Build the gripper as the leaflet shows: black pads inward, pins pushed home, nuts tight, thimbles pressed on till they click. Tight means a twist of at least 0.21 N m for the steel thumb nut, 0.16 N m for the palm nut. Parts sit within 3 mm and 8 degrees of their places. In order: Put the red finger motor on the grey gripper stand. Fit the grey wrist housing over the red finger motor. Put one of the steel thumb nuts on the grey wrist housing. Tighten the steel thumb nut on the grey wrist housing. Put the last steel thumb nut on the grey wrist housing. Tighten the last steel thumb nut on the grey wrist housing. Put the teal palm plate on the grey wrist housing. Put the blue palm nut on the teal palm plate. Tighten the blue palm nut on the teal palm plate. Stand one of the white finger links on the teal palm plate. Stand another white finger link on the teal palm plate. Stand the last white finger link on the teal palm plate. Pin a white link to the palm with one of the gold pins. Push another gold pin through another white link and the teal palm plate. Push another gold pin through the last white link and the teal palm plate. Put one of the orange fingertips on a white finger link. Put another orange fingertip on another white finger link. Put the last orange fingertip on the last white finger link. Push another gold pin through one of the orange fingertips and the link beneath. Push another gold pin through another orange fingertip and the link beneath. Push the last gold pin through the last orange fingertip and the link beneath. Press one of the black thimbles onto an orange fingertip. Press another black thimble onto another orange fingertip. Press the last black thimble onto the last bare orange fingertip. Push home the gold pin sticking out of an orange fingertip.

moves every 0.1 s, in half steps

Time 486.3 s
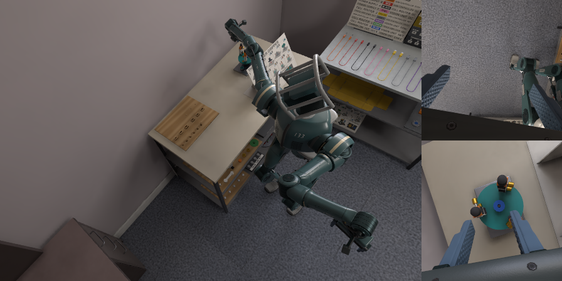C559 R506831639531591529568500427050e520780555 L588794299501600499437501578110e538772347

Re506480503 L500468500e500466500
Re504480504 L500464500e500464500
Re502480502 L500464500e500464500
Re502482502 L500466500e500466500
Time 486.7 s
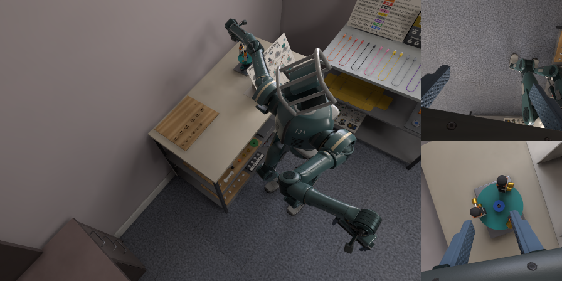C559 R506831639531591529568500427050e521776555 L588785299501600499437501578110e538765346

R500498500e502482502 L500468500e500468500
Re500486500 L500474500e500474502
L500482500e500482502
R498498500
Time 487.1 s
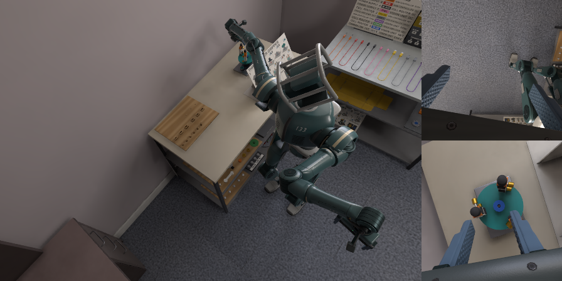C559 R506831639531591529568500427050e521773556 L588780299501600499437501578110e538759347

hold
hold
hold
R500500498
R498500496
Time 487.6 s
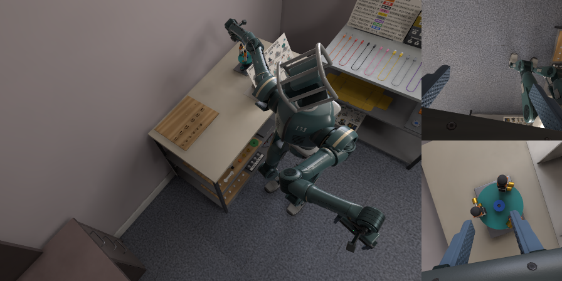C559 R506831638531591529568500427050e521773556 L587780299501600499437501578110e538759347

R495500494 B498499499
R491500493 B497499498
R489500493 B496499497
R485500490500498500500 B495499496
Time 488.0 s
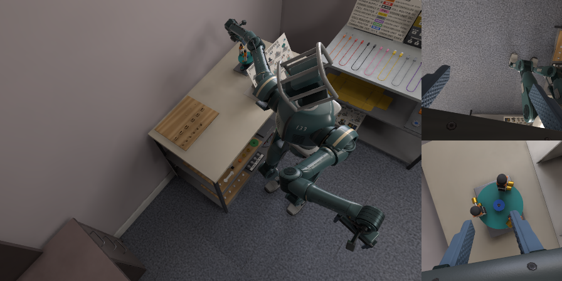C559 R506831638531591528568500427050e523772557 L587780300501600499438501578110e539759348

R482498484 B494498496
R480500482500498500500 B494498495
R475500481500498500500 B493497495
R473500479500498500500 B492497494
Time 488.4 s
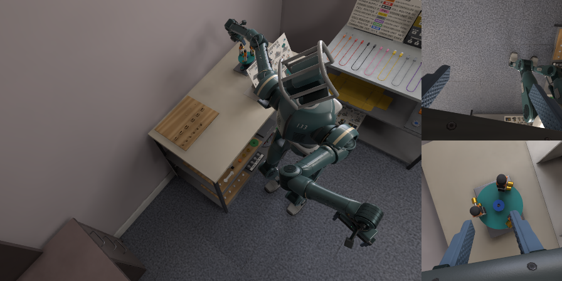C559 R506831638531591529568500427050e527770560 L587780302501600499439501579110e539759351

R471500476500496500500 B490497493
R470500474 B490497492
R468500472498498502500 B489496492
R463500471498496502500 B488496492
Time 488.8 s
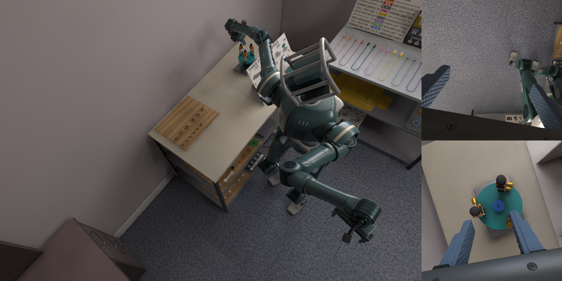C559 R506830638531591529568500427050e533767564 L586780306501600499441501581110e539759355

R459502468500496500500 B488496491
R460500466500496500500 B487496490
R458500464500496500500 B487496490
R457500465500496500500 B486495490
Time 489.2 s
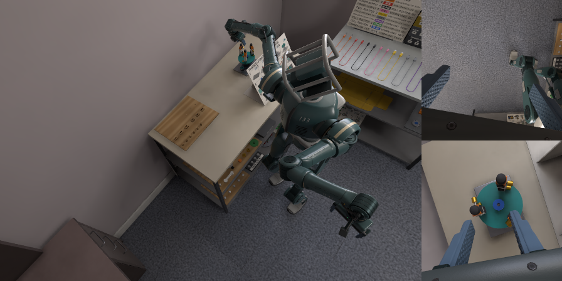C559 R505831638531591529568500427050e539765569 L586780310501600499443501582110e540759361

R455500464498496500500 B485495489
R452500460498496500500 B484495489
R451500461500496500500 B484495489
R451500459500494500500 B485495488
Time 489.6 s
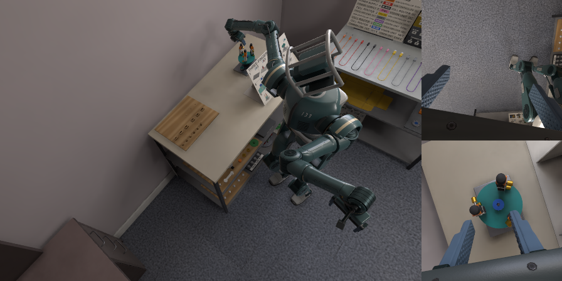C559 R505831638531591529568500427050e544763576 L585780316501600499446501584110e541759368

R450500458 B484495488
R450500458500496500500 B484494488
R449500459500494500500 B483494488
R449502459 B483495488
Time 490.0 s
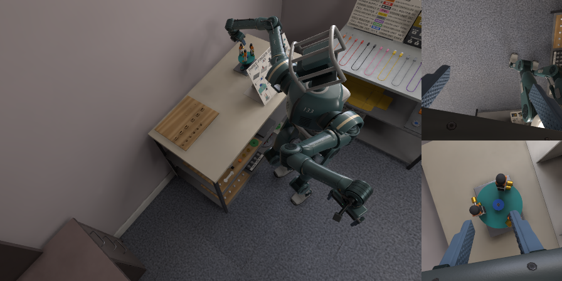C559 R505830638531591529568500427050e549762583 L585780321501600499448501586110e543759375

R447502456498496500500 B483495488
R449498456500494500500 B484494488
R449500458500494500500 B484494487
R449502458500496500500 B484495488
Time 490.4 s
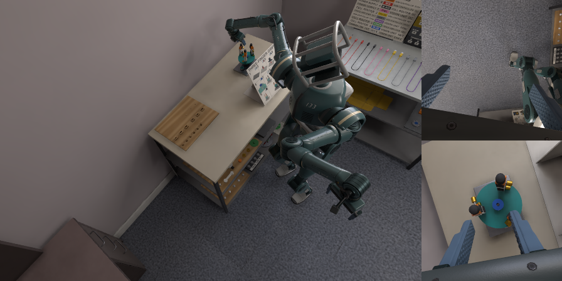C559 R505831638531591529568500427050e553762590 L584780328501600499452501588110e544759383

R448500459498496501500 B483495488
R452498458500496500500 B484495488
R452500461500494500500 B484495488
R452502461 B485495489
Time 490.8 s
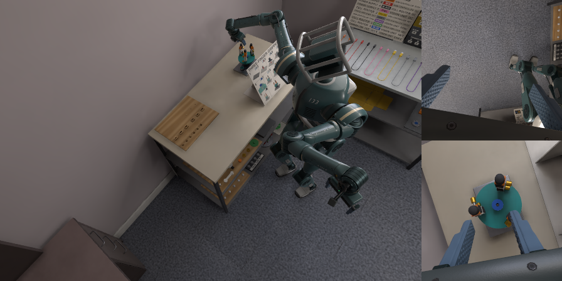C559 R505831638531591529568500427050e556763596 L584780333501600499455501589110e546759390

R454500463500496500500 B485495489
R455500462500496500500 B486495490
R458500464500496500500 B486495490
R458500466500496500500 B487496490
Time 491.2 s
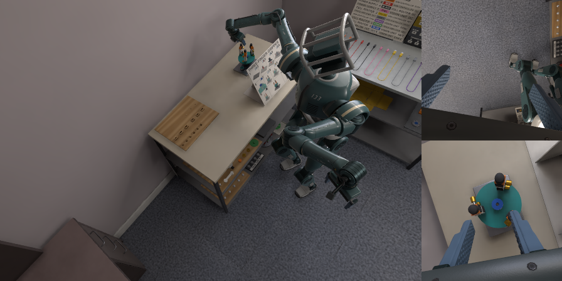C559 R505831638531591529568500427050e558765602 L585780338501600499458501591110e548759396

R461500470500496500500 B487496490
R463500471500496500500 B488496491
R466500472 B489496492
R468500474500496500500 B490497493
